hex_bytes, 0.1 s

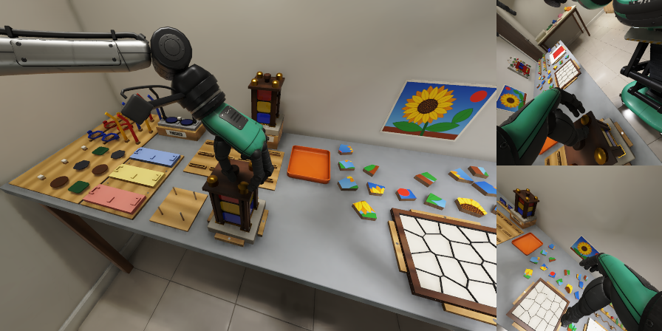R 409 43 188, 0 100 1, 16 -1 99, 96, tips 15 -12 123, 21 106 124, 4 106 125, -13 107 122, -28 104 102. L -17 269 253, -1 100 0, -94 -1 34, 26, tips 15 -26 125, 24 -67 126, 6 -67 126, -10 -40 64, -21 -39 58. Base. Head 9 33. Camera 461, -2 68 73, 100 3 0

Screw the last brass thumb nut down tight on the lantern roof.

8008008008008008000008008008008008008008008008008008008008008008008037FC7FC7FC8055DEBA1800800800800800800800800800800800800800800800800800800800800
